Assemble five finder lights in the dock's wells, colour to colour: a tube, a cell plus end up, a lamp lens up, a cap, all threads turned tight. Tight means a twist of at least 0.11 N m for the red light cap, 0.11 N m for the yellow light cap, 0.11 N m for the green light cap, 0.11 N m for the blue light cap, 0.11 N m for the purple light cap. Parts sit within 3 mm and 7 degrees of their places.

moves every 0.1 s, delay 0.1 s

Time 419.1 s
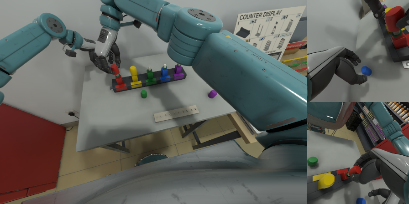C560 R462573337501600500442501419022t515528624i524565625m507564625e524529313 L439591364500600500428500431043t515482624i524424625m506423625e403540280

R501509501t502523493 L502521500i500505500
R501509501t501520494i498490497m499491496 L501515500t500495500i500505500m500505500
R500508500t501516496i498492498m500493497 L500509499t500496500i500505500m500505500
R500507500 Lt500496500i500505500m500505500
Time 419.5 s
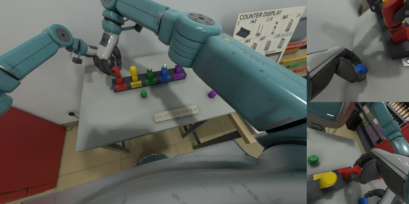C560 R462576338501600500442501419022t515528624i523565625m506564625e525531313 L440596364500600500428500431031t515476625i524430625m506429625e403544280

R500506500 Lt500496500i500505500m500505500
R500506500 Lt500496500i500505500m500505500
R500504500 Lt499500500i500503500m500505500
R500502500 Lt500494498i499502499m500501499
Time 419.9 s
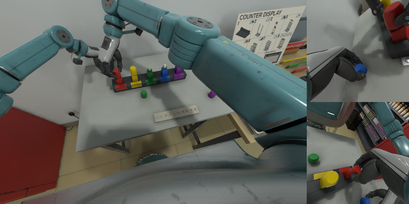C560 R462578337501600500442501419022t515527624i523565625m506564625e525533313 L440596364500600500428500431025t515474625i524434626m506434626e403544280

Lt501485496i499505498m500504498
R500502500500502500500 Lt503476492i498509497m500508496
R500502501500513500500t501519494i499491497m500491497 Lt503477493i498511497m500510496
R500501501500524500500t501521494i499489497 Li498512497m499511496
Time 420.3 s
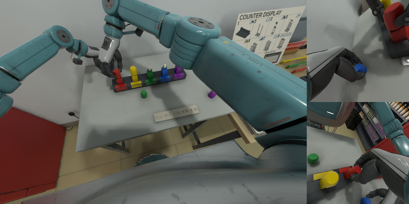C560 R462578338501600501432501426022t515528624i524565625m506564625e529533315 L440596364500600500428500431022t515471624i524434625m506434625e403544280

R501502501500530500500t502523492i499488496m500489496e546505518
R501502500500534500500
R501501500500542500500
R501501500500548501500e542483508
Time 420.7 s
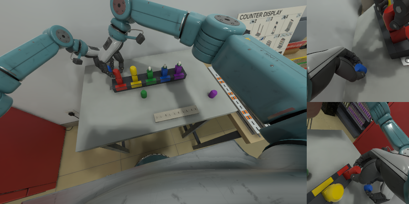C560 R462578338502600501407502463021t515528624i525564625m507564625e547534321 L440596363500600500428500431021t515471624i524434625m505434625e403544280

R501501500500547501500
R501501500500544501500
R501501500500542500500
R501501500500542500500e500484499
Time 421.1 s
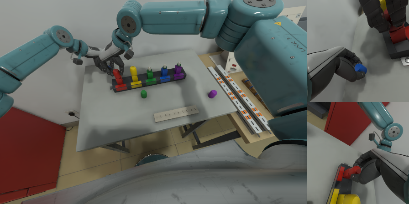C560 R462579338501600500404501527021t515528624i525564625m507564625e556524322 L440596364500600500428500431021t515471624i524434625m505434625e403544280

R501501500500543500500e493502500
R500501500500547500500e484509499
R500501500500553500500
R500501500500544501500
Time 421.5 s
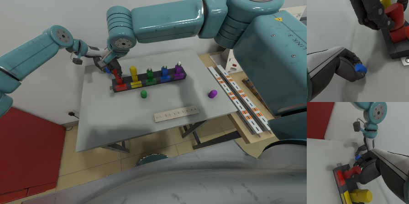C560 R462578338501600499441501581021t515528624i525564625m507564625e550524322 L440596364500600500428500431021t515471624i524434625m505434625e403544280

R500501500500523500500
R501501500500507500500t502520494i497490497m499490496
Rt503521493i497489497m499489496
Rt503523493
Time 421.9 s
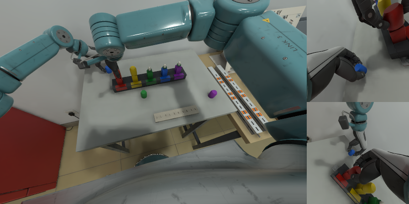C560 R462578338500600500459500591021t515528624i524565625m506564625e546524321 L440596364500600500428500431021t515471624i524434625m505434625e403544280

Rt502517495i499491497m500492497
R500501500500501500500t500506499i500497499m500497499
Rt499499500i500501500m500501500
Rt499499500m500502500
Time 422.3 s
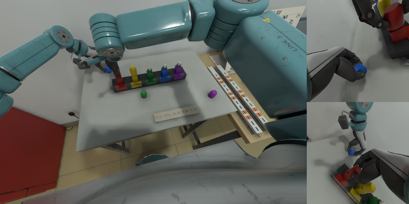C560 R462578338500600500460500592025t515526624i524566625m506565626e546524321 L440596364500600500428500431021t515471624i524434625m505434625e403544280

Rt499499500i500502500m500502500
R500500500t500498500i500502500m500503500 Lt501479493
R500496500t500495500i500506500m500507500
R500485500t500490500i500511500m500511500
R504476499500498500500t500492500i500508500
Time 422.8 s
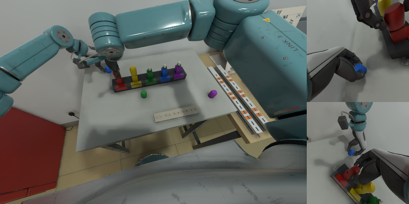C560 R462576338500600500460500592037t515521624i524573625m506573626e546523321 L440596364500600500428500431021t514471624i524434625m505434625e403544280

R522475497500496500500e524483502
R543480495500494500500i500501500 L501498500500499500500
R556488494500494500500 L505488500500496500500
R559495492499495499500 L512477499500493500500
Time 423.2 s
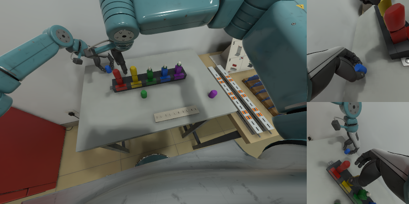C560 R477568336500600500453500588047t515516624i524577625m506578626e562518321 L441594363500600500430500429021t514471624i524434625m505434625e403543280

R560500491499495499500e562500493 L527470496500489500500
R560503492500495500500 L541469493500485500500
R560505492500495500500 L551471491500484500500e507473507
R560507492499496499500 L556474490500484500500
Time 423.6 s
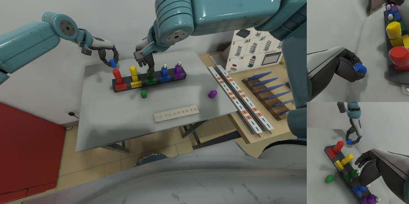C560 R502568332500600501447499585047t515516624i524577625m506578626e589519317 L456582361500600501444500417021t514471624i524434625m505434625e403534281

R559508492499496499500 L557477490500484500500
R559508492499496500500 L558480490500483499500t504479493
R559509492500496500500 L559482490500483499500
R559510492500495499500 L559484490500484499500
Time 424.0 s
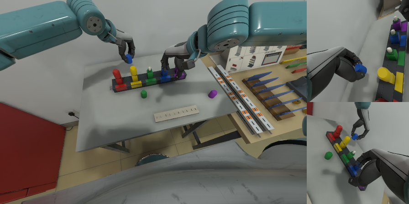C560 R527572329500600500442499582047t515516624i524577625m506578626e615525301 L480573357500600501465500406021t515471624i524434625m505434625e415526287

R559512492499495499500 L560486490500484500500e550483515
R558513492499496500500 L560489490500483500500e557484513
R558514492500496500500 L559494490500482500500e560489509
R557516493500495500500 L555500491500482499500e560496505
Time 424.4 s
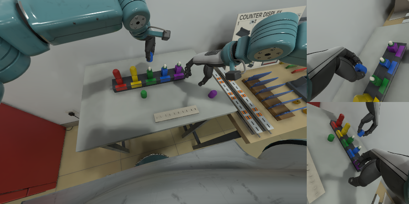C560 R551577325500600500437500577047t515516624i524577625m506578626e632531274 L505569353499600500489500401021t515471624i524434625m505434625e438520293

R555519493500495500500 L539507494500485499500
R552521493500495499500e510509447 L523511496500489500500
R537521495500496499500 L509509498500494500500
R522518498500497500500
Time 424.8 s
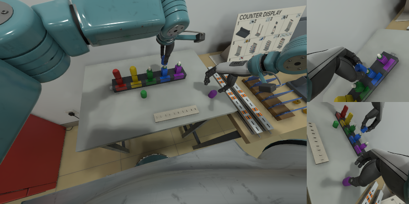C560 R573586322499600500431500573047t515516624i524577625m506578626e637534252 L517572350500600500506500400021t515471624i524434625m505434625e452521293

R510511499500498499500
L500500500500500500500
L500500500
R500500500
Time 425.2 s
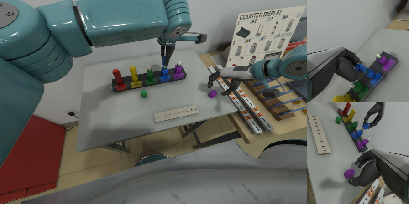C560 R574588322500600500430500572047t515516624i524577625m506578626e637534250 L517572350500600500506500400021t515471624i524434625m505434625e452521293

hold
R500505500t500506500i500495500m500494500 L500502500501500499500
R500515499 L500505501
R500520499i500495500m501494500 L500508501501500499500e497510501
R500518499t500504500i500495500m501494500 L500509500t502479493i498513496e497512501
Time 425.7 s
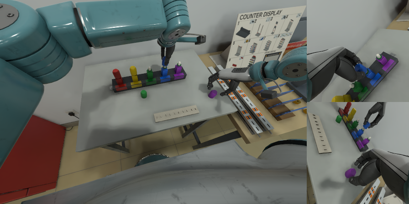C560 R574593322500600500430500572036t515521624i524572625m506572626e637534251 L517574351501600501506501400021t515471624i524434625m505434625e451523293

R499512499t500504500i500496500m500494500 L500508500e498511501
Rt500504500i500495500m500494500 L500508500
R500501500t500505500i500496500m500494500 L500507500
Rt500505500i500495500m500494500 L500506500
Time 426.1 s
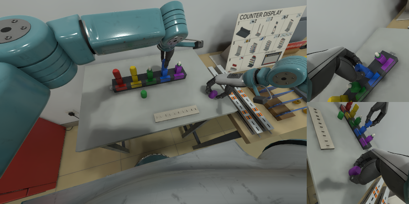C560 R574596322500600500430500572027t515525625i524567625m507566626e637534251 L517577351501600502506502400021t515471624i523434625m505434625e451527293

Rt500500499i500495500m500499499 L500504500
Ri500495500 L500504500
Rt500508498i499499499m500495498
Rt501518496i499496498m499491497
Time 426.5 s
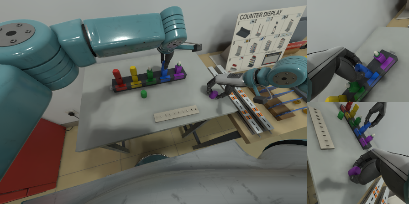C560 R574596322500600500430500572025t515524624i524563626m507564625e637534251 L517578351501600502506502400021t515471624i523435625m505434625e451527293

Rt502521495i499494498m499490497 L500502501500511500500
Rt501519495i499493498 L500502500500532500500
Rm500490496 L499502499499547500500
Ri498492497m500489495 L499502500499552500500e470509498
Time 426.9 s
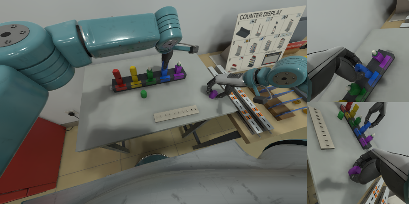C560 R574596322500600500430500572022t515527624i524564625m506563626e637534251 L517578351501600501469501405021t515471624i523434625m505435625e443529294

Rt501519495 L499501500500550500500e482507499
L499501500500547500500
Ri499492498 L499501500500545499500
Rt502521494m499489496 L500501500500542499500
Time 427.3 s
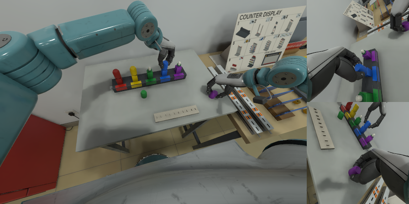C560 R574596322500600500430500572022t515527624i524564625m506563625e637534252 L516578351501600500421501439021t515471624i523434625m505435625e439534293

L499501501500538500500
Ri498491497m500488495 L500501500499536501500e541496499
L500501500500525500500
L500501500500512500500
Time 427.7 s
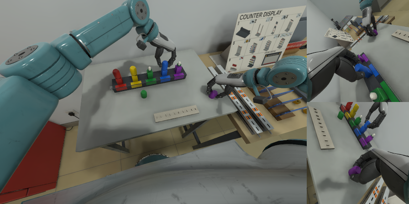C560 R574596322500600500430500572021t516527624i524564625m506563626e637534251 L516578351501600499401501488021t515471624i523435625m505435625e452535293

hold
hold
R500485501
R500468501
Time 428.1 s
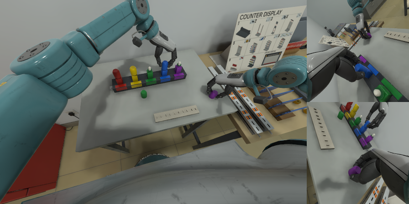C560 R574594322500600500430500572021t516527624i524564625m507563626e637534251 L516578351502600498400502494021t515471624i523434625m505435625e454534293

R500451500
R500441500t501523493i499490497m499487494e500502500
R500436500t501524492m499486494e500503506
R500437500
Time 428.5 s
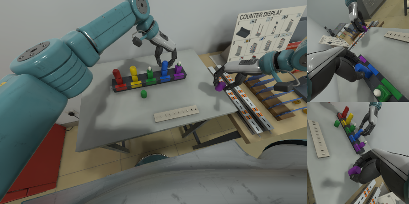C560 R574574322500600501430500572021t516527624i524564625m507563626e637534251 L516578351501600498400501494021t515471624i523434625m505435625e455534293

R500446500
R499458501
R499477501
R500492500
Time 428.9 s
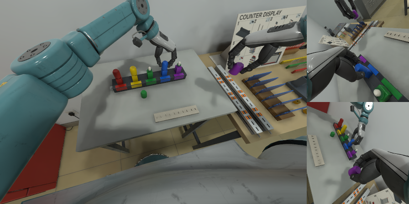C560 R574554322500600500430500572021t516527624i524564625m507563626e637532257 L516578351501600498400501494021t515471624i523434625m505435625e455534293

Lt501480493m501510496
hold
R500501501
hold
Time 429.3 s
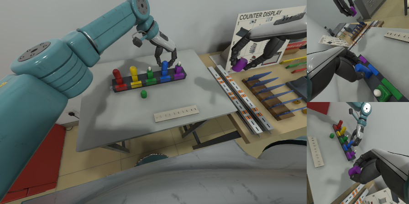C560 R574553322500600500430500572021t516527624i524564625m507563626e637532257 L516578351501600498400501494021t514471624i523435625m506434625e455534293

hold
R500501501
hold
hold
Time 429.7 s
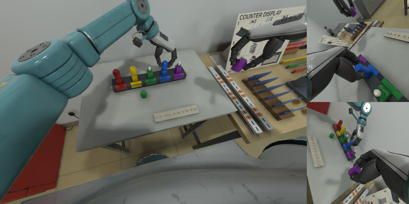C560 R574553322500600500430500572021t516527624i524564625m507563626e637532257 L516578351501600498400501494021t514471624i523435625m506435625e455534293

Lt503479493
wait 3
R500498502500498500500
R500496505500496500500
R499494509500493500500
R497492512500490500500e497492514
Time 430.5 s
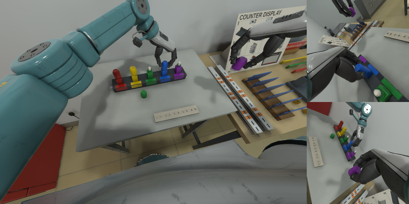C560 R574552324500600500427500568021t516527624i524564625m507563626e636532260 L516578351501600498400501494021t514471624i523435625m506435625e455534293

R494491514500487500500e495490519
R491491515500485500500
R488492516500484500500 Lt504479494
R485493516500483500500m498485493e490498531
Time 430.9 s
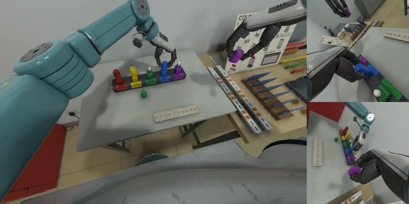C560 R571549331500600500414500551021t516527624i524564625m507563626e634529270 L516579351501600498400501494021t514471624i523435625m506435625e455535293

R483495515500482500500e486508536 Le497503501
R482498513500482500500e483516538
R482502513500481501500e479523541
R482505512500481501500e478528538
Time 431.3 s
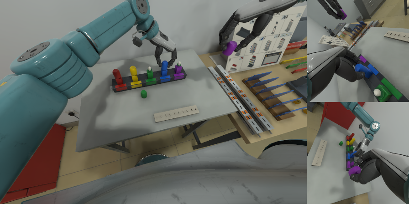C560 R564547335500600500404500528021t516527624i524564625m505562625e628532284 L516578351501600499400501494022t515472624i523435625m506435625e454534293

R487506509500485500500e480524529
R492505505500490500500e484519520
R495505504500493500500e488514513
R497503502e493508507
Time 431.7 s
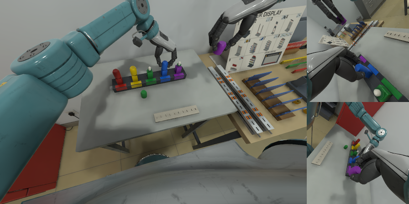C560 R560549338500600500401500512021t516527624i524564625m505562625e621541293 L516578351501600499400501494022t515472624i523435625m506435625e455534293

Re497503503
R500500500
hold
Rt500523492
hold
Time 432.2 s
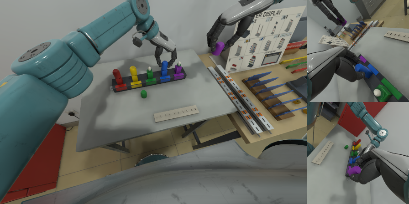C560 R560550338500600500401500511021t515527624i524564625m505562625e620542294 L516578351501600499400501494022t515472624i523435625m506435625e455534293

hold
R500500500500499500500
R500499499
hold
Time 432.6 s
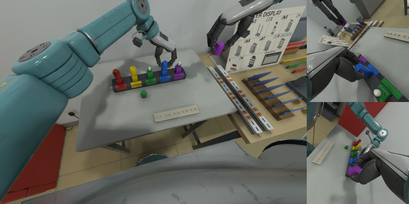C560 R560549338500600500401500510021t515527624i524564625m505563625e620542294 L516578351501600499400501494022t515472624i523435625m506435625e455534293

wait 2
Lt502486496i499508498m500506498
R499501501500499500500 L500501500500501500500t501497499i500502499m500502499e499496499
R495503503500489500500 Lt500501500i500499500m500499500
R491506506500478500500 L499500500t500501500i500498500m500499500
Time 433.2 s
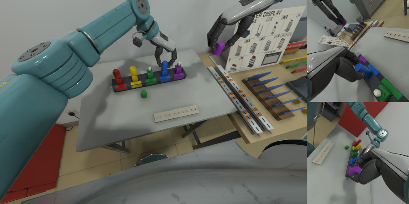C560 R559549338500600500400500508021t515527624i524564625m505563625e619542296 L516578351501600499400501494023t515473624i524434625m506434625e455533293

R484512511500467500500e470505529 Lt500501500i499498500m500498500
R477517515500461500500e465496532 L500497500t500502500i500498500m500498500
R473520518500458500500e462487532 L500487500500497500500t500507500i500494500m500493500
R473521518500459500500e460482530 L499478500501492500500t500509500i500491500m500489500
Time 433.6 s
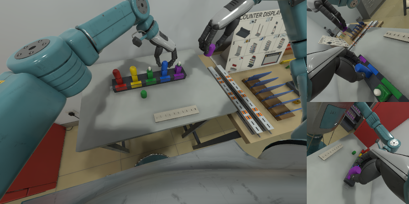C560 R552555343500600500408499460021t515527624i524564625m505563625e605541308 L516578351501600498400501494028t515475624i524432625m506431625e454532293

R474520517501462500500e460482526 L495479499501481500500m500492500e464485502
R476518515501466500500e460482522 L491487498500471500500m500497500e455483500
R478519515501466500500e458481519 L487492496500464499500e455482497
R478521514501464500500e453475516 L484493495500460499500
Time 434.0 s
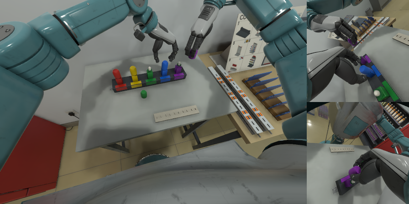C560 R541563350500600499442499419021t515527624i524564625m505563625e587533318 L513570350500600500407500464045t515483624i524423625m506423625e438525293

R481521513501465500500e453472512 L482494494500457499500
R488517509501472500500e463476506 L481495493500456500500
R494512505501481500500e476487503 L480497493499456500500e493471492
R498506502501491500500e489494501 L479497494499455499500e500477494
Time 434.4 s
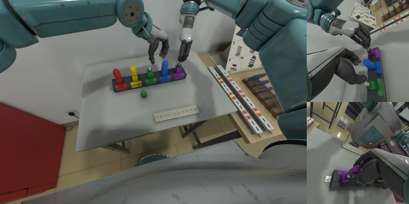C560 R535571355500600500483500401021t515527624i524564625m505563625e572525322 L506568348500600501445501417045t515483624i524423625m506423625e430511289

L477498495500454499500e506480495
L477498495500453500500e515482497
R501501500500500500500 L478499494500453500500
L478499494500453500500e518498502
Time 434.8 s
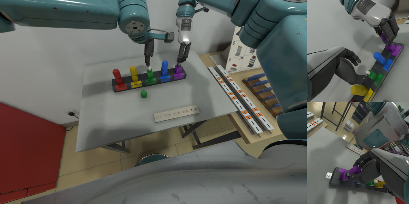C560 R534572355500600501488500401021t515527624i524564625m505563625e571524322 L496567346500600501508501400045t515483624i523423625m506423625e434504288

R500501500 L477501494499454500500e515516508
L478503494499454500500e514531512
L479504494499453500500e518531511
L481505494499453500500
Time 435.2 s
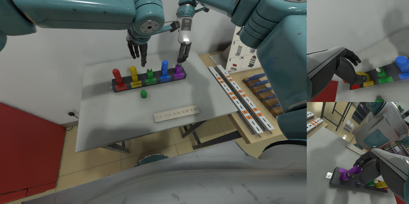C560 R534572355500600500488500401021t515527624i524564625m505563625e571524322 L485567343500600502574501432045t515483624i523423625m506423625e439513291

L485507495499457500500
L490508497499465500500
L495506498499476500500
Rt500522493i498489497m501485493 L498503498499488500500
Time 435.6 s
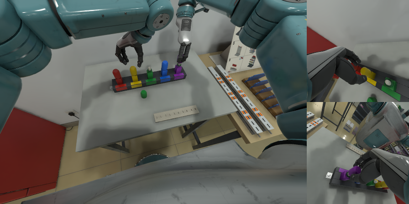C560 R534572355500600500488500401021t515527624i524564625m505563625e571524322 L480570342500600500597501477045t515483624i523423625m506423625e447519292

hold
hold
R500503501499500500500 L501509500t500498500i500501500
R501507501 L501518500500500499500t500494500i500505500m500504500
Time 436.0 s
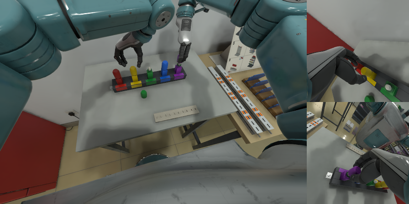C560 R534572355500600500488500401021t514526624i524563625m507562625e570525322 L480570342499600500598501480045t515483624i523423625m506423625e448520293

R501510501 L501520500
R500509500t503524493i498491497m498486493 L500517500t500495500i500505500m500504501
R500508499 L501510500t500496500i500505500m500504501
R500507500 L500504500t500496500i500505500m500505500
